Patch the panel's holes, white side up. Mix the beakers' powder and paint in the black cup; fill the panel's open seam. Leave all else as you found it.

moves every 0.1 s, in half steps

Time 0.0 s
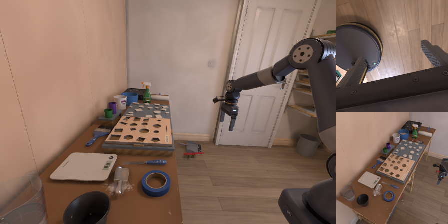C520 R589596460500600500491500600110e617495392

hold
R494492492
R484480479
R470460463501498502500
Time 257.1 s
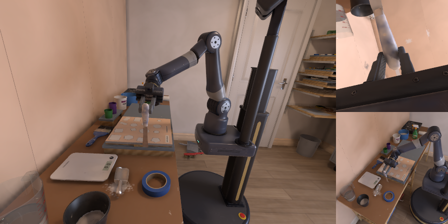C520 R481554389495541409600500495027e550483469

R550508600506494501500
R548512601506494498500
R548514601506494498500
R549516598507494500500
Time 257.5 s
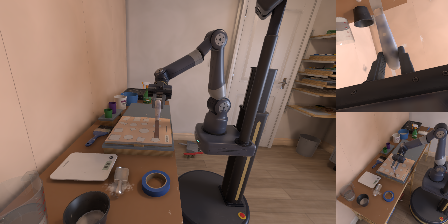C520 R491557410499545411600500499027e559480477

R550516600507494500500
R549518598507494500500
R543520590
R530526560503496500500
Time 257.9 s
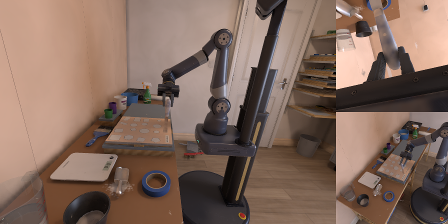C520 R502560431501549413600500502027e567478481

R514530529
R504526509
R501518504502500499500
hold
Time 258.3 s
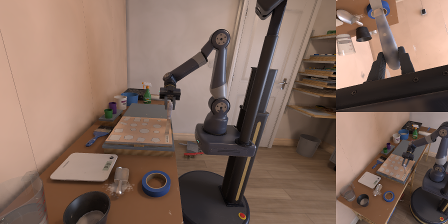C520 R504566435503550413600500503027e564479482

hold
hold
hold
hold
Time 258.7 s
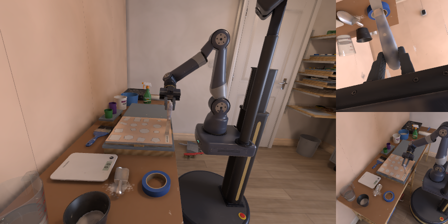C520 R504566435503550413600500503027e564479482

R500500500
hold
hold
hold
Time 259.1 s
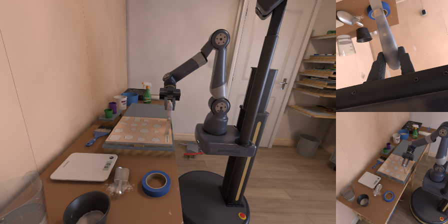C520 R504566435503550413600500503027e564479482

R500502503
R498506501
R500510500
R503510500
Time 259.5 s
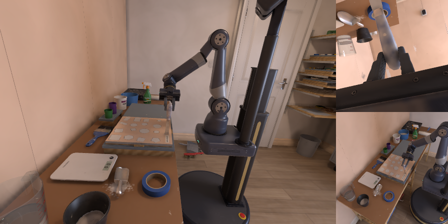C520 R503567435503550413600500503027e563479482

R501498502
hold
hold
hold
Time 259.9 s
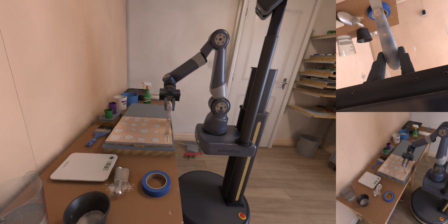C520 R503567435503550413600500503027e563479482

hold
hold
R502500503
R502504509
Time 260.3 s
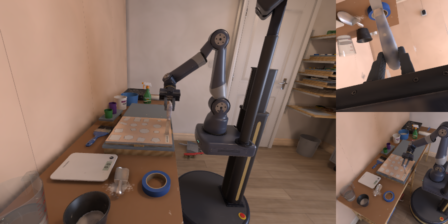C520 R503567435503550413600500503027e563479482

R499504516
R499506526
R500506533
R499506538
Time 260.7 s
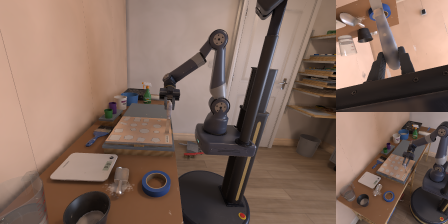C520 R503567440503549413600500503027e562479483

R500506543
R500506543
R500506543
R500504543
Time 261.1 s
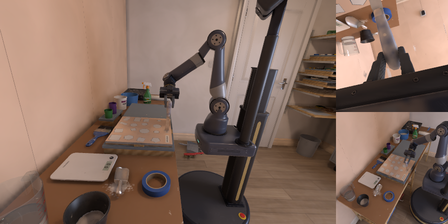C520 R503567448503549413600500503027e561480485

R500504543
R498504544
R500506543
R500504543
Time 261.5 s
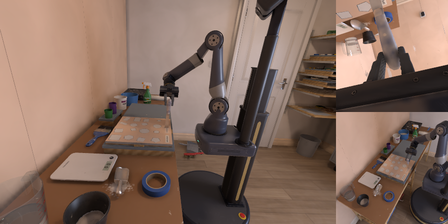C520 R503567457503549413600500503027e559480488

R500506543
R498504541
R499506538
R500504533
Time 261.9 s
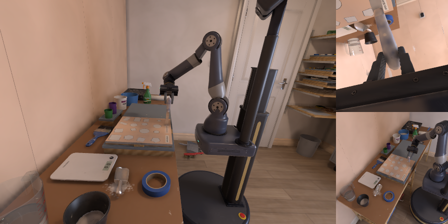C520 R502567466503549413600500503027e557481491

R501504524
R501504512
R501504504
hold
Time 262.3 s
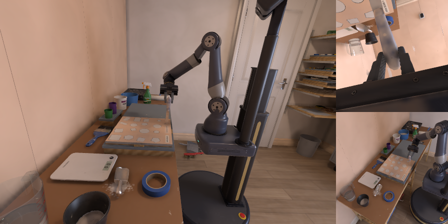C520 R503567469503549413600500503027e557481492

hold
R500490500
R500476490
R504476455
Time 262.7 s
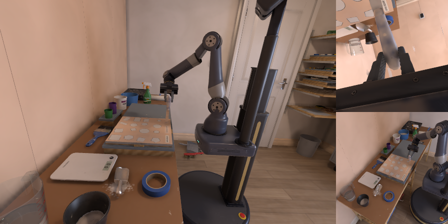C520 R502565468503550413600500503027e559480491

R506486421
R504494402
R505496399
R505498399
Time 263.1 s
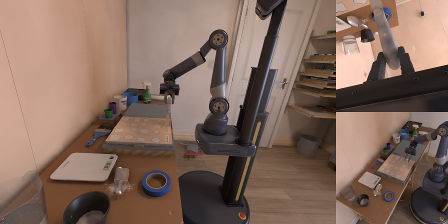C520 R503563448503550413600500504027e565479485

R505502409
R504510442
R504520475
R501520494
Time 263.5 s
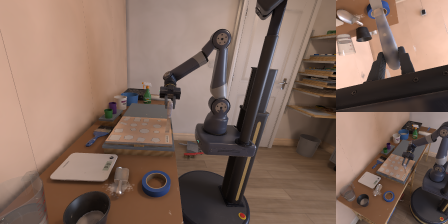C520 R504565435503550413600500503027e565479482

R500512500
hold
hold
hold
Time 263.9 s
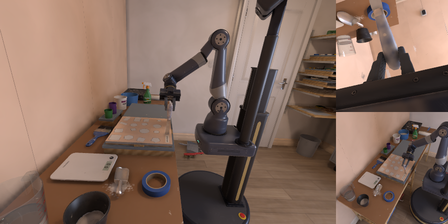C520 R504567435503550413600500503027e563479482

R500502503
R499504508
R500504517
R500506527
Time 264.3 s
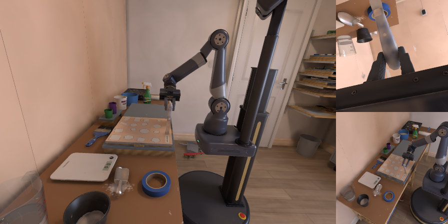C520 R504567436503549413600500503027e563479482

R500506533
R500506540
R500506543
R498506544
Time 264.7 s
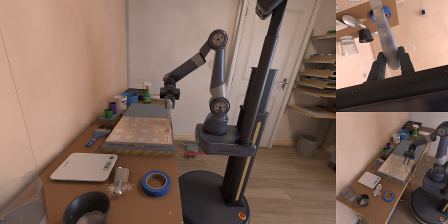C520 R504567444503549413600500503027e562479484

R498506544
R500504543
R500504543
R500504543
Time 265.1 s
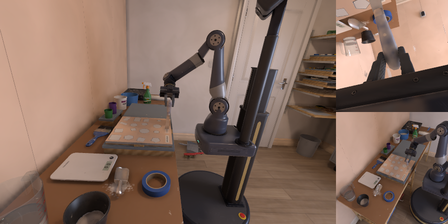C520 R503567453503549413600500503027e560480487

R500506543
R500504543
R500504543
R498504541
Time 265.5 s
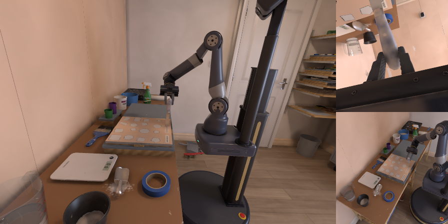C520 R503567462503549413600500503027e559480490

R498504537
R500504533
R501504524
hold
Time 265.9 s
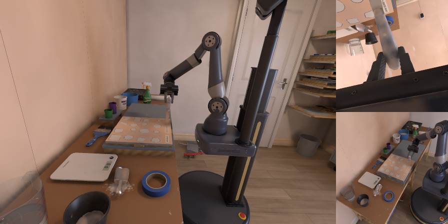C520 R503567469503549413600500503027e557481492

hold
hold
R502490499
R502476489
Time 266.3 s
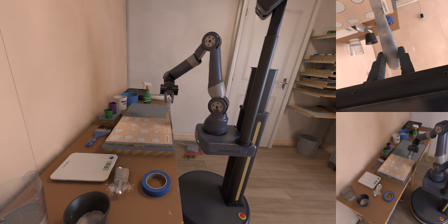C520 R503566469503549413600500503027e558481492

R502476456
R501486422
R504494402
R503496398
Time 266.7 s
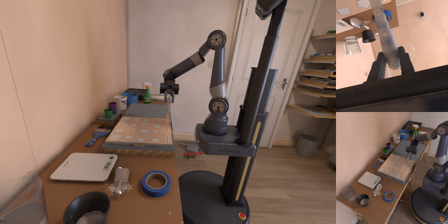C520 R503563454503550413600500503027e563479486

R505498399
R505502409
R503510440
R502520476
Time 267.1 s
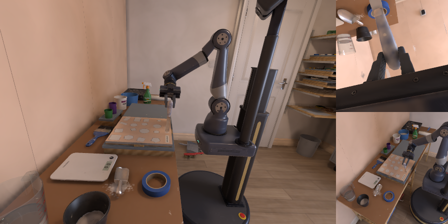C520 R504564435503550413600500503027e565479482

R501520494
R500512500
hold
hold
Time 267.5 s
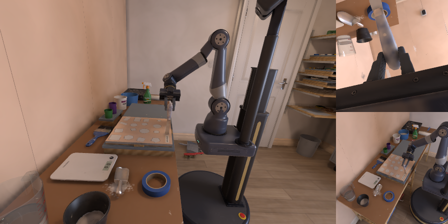C520 R504567435503550413600500503027e563479482

hold
R500502503
R500504507
R500504517
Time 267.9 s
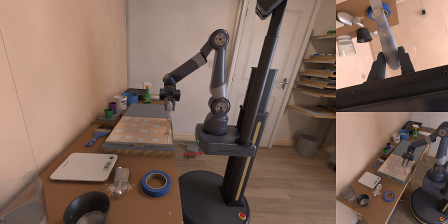C520 R504567435503550413600500503027e563479482

R500506527
R498506534
R499506538
R500506543
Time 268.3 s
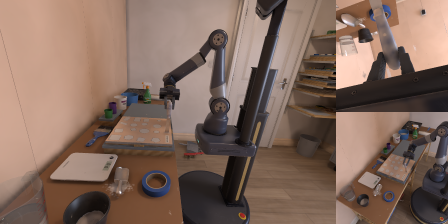C520 R503567442503549413600500503027e562479484

R500506543
R500504543
R500504543
R500504543
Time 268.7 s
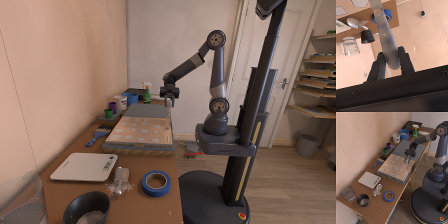C520 R503567451503549413600500503027e561480486

R500504543
R500506543
R500504543
R500506543
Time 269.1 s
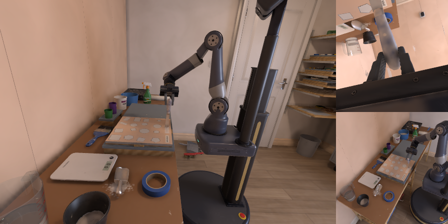C520 R503567460503549413600500503027e559480489

R498504541
R499506538
R500504533
R501504524
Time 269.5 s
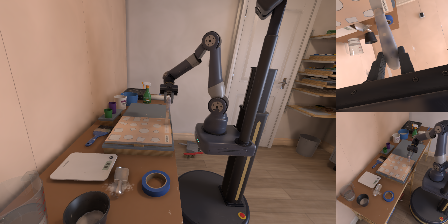C520 R503567468503549413600500503027e557481492

hold
hold
hold
R500486500
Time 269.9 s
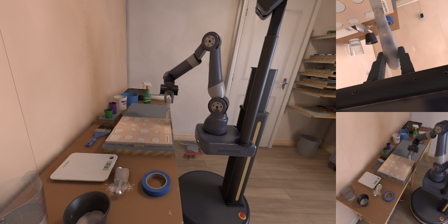C520 R503567469503549413600500503027e557481492

R502468499503500500500
R502460489506492505500
R502466479510484513500
R502478476513478518500
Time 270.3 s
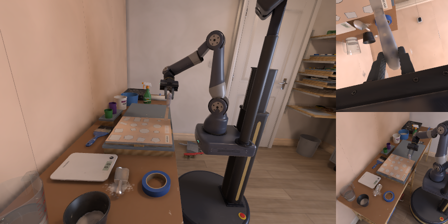C520 R503560467506554416599504509027e563479488

R502486476517476520500
R501490474517476520500
R501492472517474520500
R501492472517474520500
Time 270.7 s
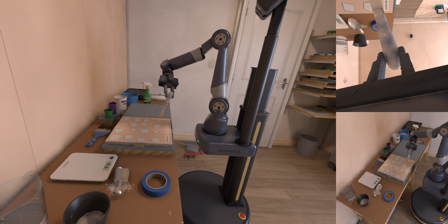C520 R503558461512566425594516529027e567478484

R500492473517474520500
R500492473517474520500
R500492473517476520500
R500492473517476520500
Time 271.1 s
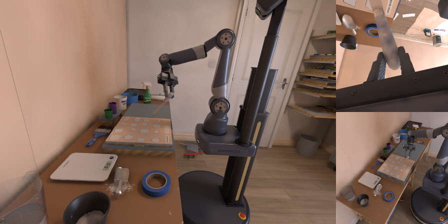C520 R503556454515577438583524550027e572478482

R498494474517474520500
R498498474517474520500
R498500474517474520500
R500504473517474520500
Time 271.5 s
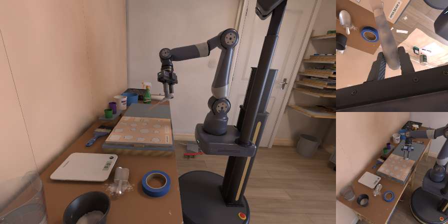C520 R502556448514587452567527569027e574478481

R498508474516476521500
R496512475516474521500
R495514474517474520500
R497518472517476520500
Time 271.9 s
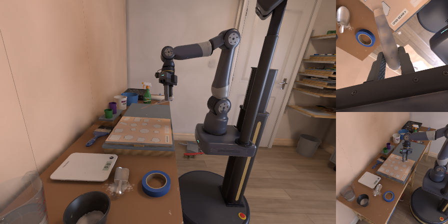C520 R501558442508594466548526584027e576478480

R497522470517476520500
R495532464515478516500
R495546456512482513500
R495558454511484514500
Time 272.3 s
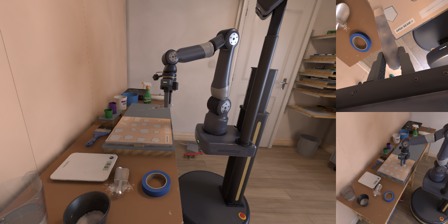C520 R500566434500598479530520593027e573478478

R497566452511482514500
R496574451511482514500
R494582452511484514500
R494588452512484513500
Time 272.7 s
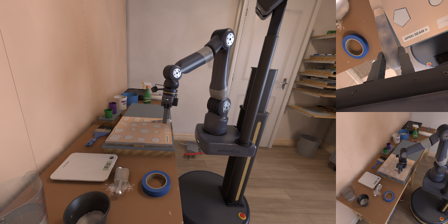C520 R499583423492599487515514598027e564480470

R495590454512482513500
R494592452511482514500
R494592452511482514500
R494588459510484513500
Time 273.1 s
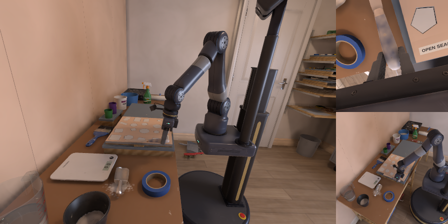C520 R498603412483598495500505600027e552486456

R495584464510486513500
R498568477506492508500
R499554488
R500544497
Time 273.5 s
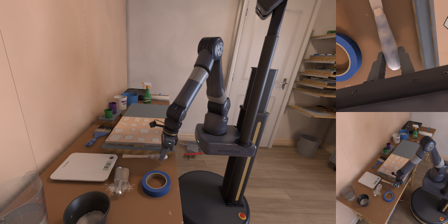C520 R497619406478597499493500600027e545493443

R501536502
R501524502
R500512503
R501504502
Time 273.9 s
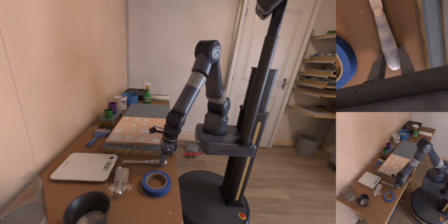C520 R497625406478598498494500600027e542497440

hold
R501498502500498500500
hold
hold
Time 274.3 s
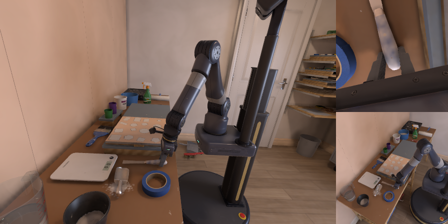C520 R497626406478598498493500600027e542497440

R501500502500500500515
hold
hold
hold
